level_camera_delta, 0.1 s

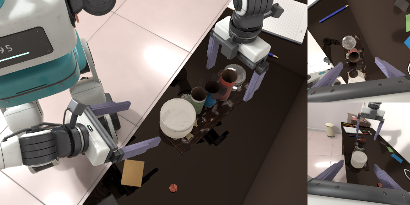R -32 693 286, 71 56 43, 59 -13 -80, 119. L 206 696 416, 3 99 -12, 61 -11 -78, 128. Camera 830, 0 90 44, 100 -1 0

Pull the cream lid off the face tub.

R517503514511513495500 L464494479495509516500
